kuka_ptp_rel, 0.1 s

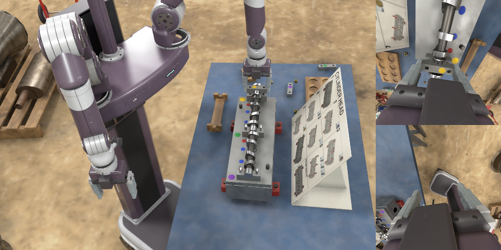R joints 33 17 38 118 1 7 18, 283 -333 231, 1 0 -100, -79 -61 0, 94. L joints 31 33 32 111 1 4 -91, 317 342 181, 0 0 -100, -86 -51 0, 75. Torso joints 902. Base. Camera 1013 -668 1196, -53 48 -69, 75 65 -12

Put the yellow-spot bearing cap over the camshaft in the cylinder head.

L: PTP_REL {A1 -0.10, A2 0.48, A3 0.21, A4 -0.30, A5 0.07, A6 -0.39, A7 0.04}
L: GRIP(64.4)
